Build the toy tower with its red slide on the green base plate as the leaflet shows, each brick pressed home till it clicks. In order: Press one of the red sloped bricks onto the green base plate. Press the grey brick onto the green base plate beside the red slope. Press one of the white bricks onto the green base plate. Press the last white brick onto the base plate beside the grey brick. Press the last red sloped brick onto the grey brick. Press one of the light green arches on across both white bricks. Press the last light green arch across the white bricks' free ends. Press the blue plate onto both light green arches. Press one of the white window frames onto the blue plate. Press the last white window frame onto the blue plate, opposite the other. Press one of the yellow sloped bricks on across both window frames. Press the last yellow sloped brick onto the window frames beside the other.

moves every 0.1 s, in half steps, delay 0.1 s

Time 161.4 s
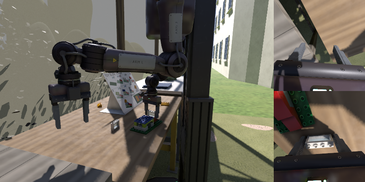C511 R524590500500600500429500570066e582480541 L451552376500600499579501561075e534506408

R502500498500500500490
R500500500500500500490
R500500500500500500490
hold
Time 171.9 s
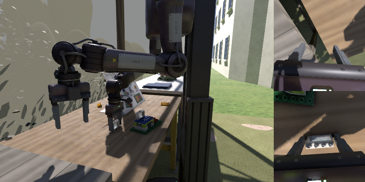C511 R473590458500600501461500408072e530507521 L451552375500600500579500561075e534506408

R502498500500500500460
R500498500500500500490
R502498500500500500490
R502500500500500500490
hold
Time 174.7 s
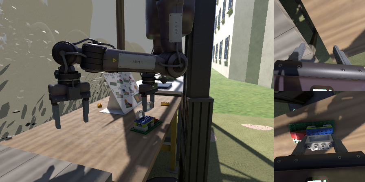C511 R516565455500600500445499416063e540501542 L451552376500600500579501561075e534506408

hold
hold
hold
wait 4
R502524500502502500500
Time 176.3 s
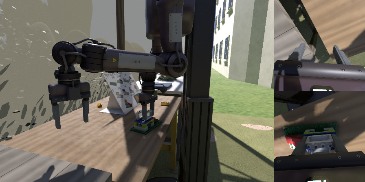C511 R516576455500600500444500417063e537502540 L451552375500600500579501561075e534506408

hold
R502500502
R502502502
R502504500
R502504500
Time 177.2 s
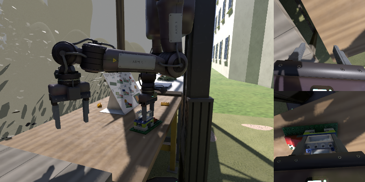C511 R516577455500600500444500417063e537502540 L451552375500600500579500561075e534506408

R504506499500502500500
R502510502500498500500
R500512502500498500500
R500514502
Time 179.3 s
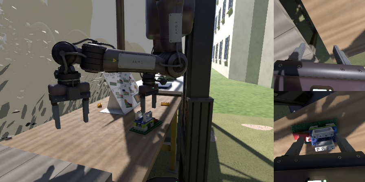C511 R517565459500600500437500423086e540499546 L451552375500600500579500561075e534506408

R541494621500530500500
R543500621500530500500e506404601
R543502617500530500500e504396589
R543502617502530500500e501392576
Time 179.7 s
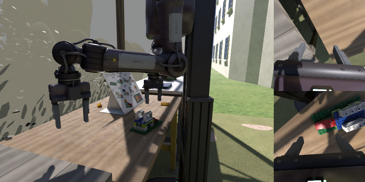C511 R527563488500600500419500442086e543475574 L451552376500600499579501561075e534506408

R541502617502530500500e495388564
R541504617500528500500
R541504617500528500500
R543504617500530500500
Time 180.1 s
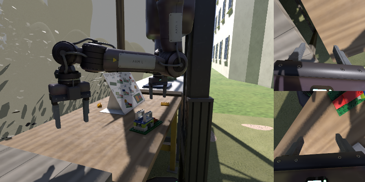C511 R535563511500600500409500459086e542456584 L451552376500600499579501561075e534506408

R543502617500530500500
R543502617500530500500
R543506617500530500500
R542514615500528498500
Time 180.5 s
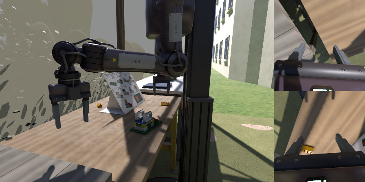C511 R544564538500600500402500481086e536436589 L451552376500600499579501561075e534506408

R539524608500528498500
R534540593502528500500
R527552569502526500500
R517552538500522500500
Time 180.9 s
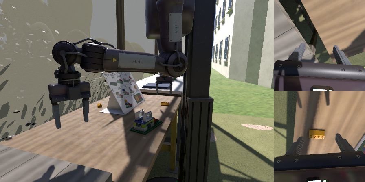C511 R553570562500600500400500503086e534432589 L451552376500600499579501561075e534506408

R507544516500516500500
R503528505500510500500
R500514500
hold
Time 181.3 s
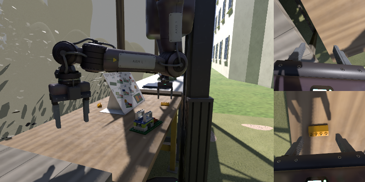C511 R555580568500600499401500517086e538440588 L451552376500600499579501561075e534506408

R502500498502500500500
hold
hold
hold
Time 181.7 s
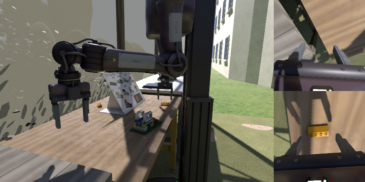C511 R555580567500600500401500517086e538440588 L451552376500600499579501561075e534506408

hold
hold
R501498496
hold
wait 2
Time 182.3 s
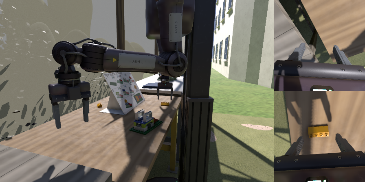C511 R555580567500600500401500517086e538440588 L451552376500600499579501561075e534506408

R503512496
R506524493500500500493
R506532493
R503534496
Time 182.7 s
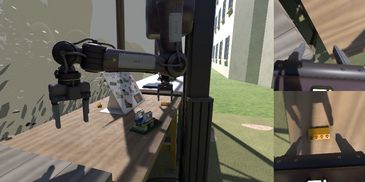C511 R555584567500600500401500517086e539443588 L451552376500600499579501561075e534506408

R501530496
R501524496
R503514496
R502506498
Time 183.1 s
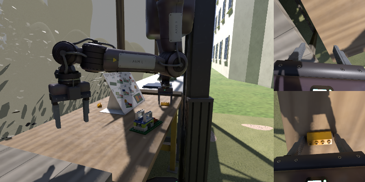C511 R555590566500600500401500517079e541449586 L451552376500600499579501561075e534506408

R502502498
hold
hold
R500498498500502500460
R500498498500502500460
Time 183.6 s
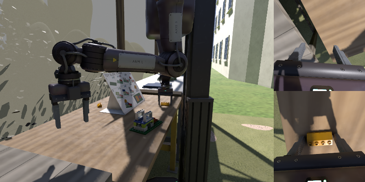C511 R556591566500600500401500517079e542450586 L451552376500600499579501561075e534506408

R500500498500500500460
hold
hold
R502498498502500500460
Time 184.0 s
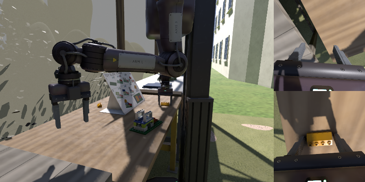C511 R555591566500600500402501518064e542450586 L451552376500600499579501561075e534506408

R502498498502500500490
R502498498500500500490
R502498498500500500490
hold
hold
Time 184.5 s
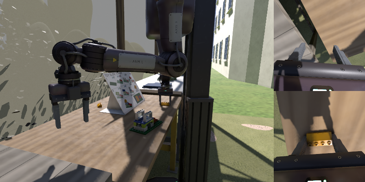C511 R556591566500600500402500518063e542450586 L451552376500600499579501561075e534506408

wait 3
R500482498500502500500
R498460498500504500500
R498434491500506500500
R496416481500510500500
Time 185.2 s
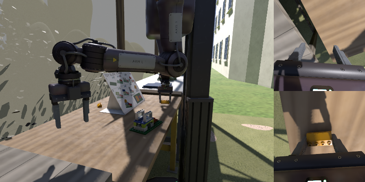C511 R555585566501600500402501520063e540446587 L451552376500600499579501561075e534506408

R486408460500510502500
R476412438500510502500
R466430416500510500500
R460454398500510500500
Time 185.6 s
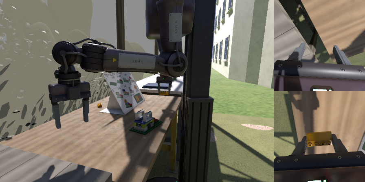C511 R551566556500600500404500527063e534431589 L451552376500600499579501561075e534506408

R457476389500510500500
R456492385500510502500
R454498384500510502500
R454498386500510500500
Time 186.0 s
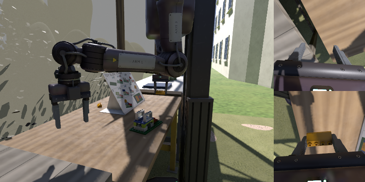C511 R541562531500600500406500534063e535436589 L451552376500600499579501561075e534506408

R454500386500510500500
R454500384500510500500
R454498384500510500500
R456498387500510500500
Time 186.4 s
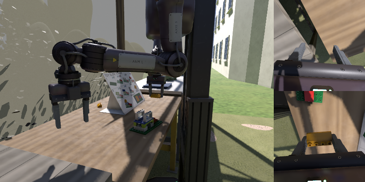C511 R529561503500600500409500543063e544464581 L451552376500600499579501561075e534506408

R456500387500510500500
R456500387500510500500
R456500385498510500500
R456500387498508502500
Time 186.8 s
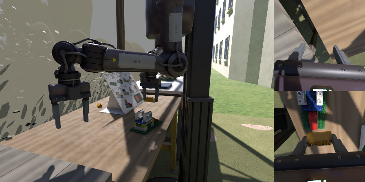C511 R520562481500600500413500549063e550483566 L451552376500600499579501561075e534506408

R460502398500508502500
R465504413500508500500
R475506434500508500500
R485508454500506502500
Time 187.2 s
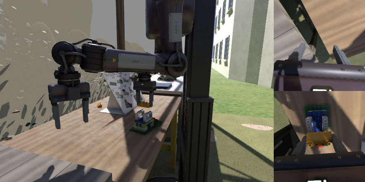C511 R511562460500600501416500554063e546499544 L451552375500600499579500561075e534506408

R492508478498504502500
R499508494
hold
hold
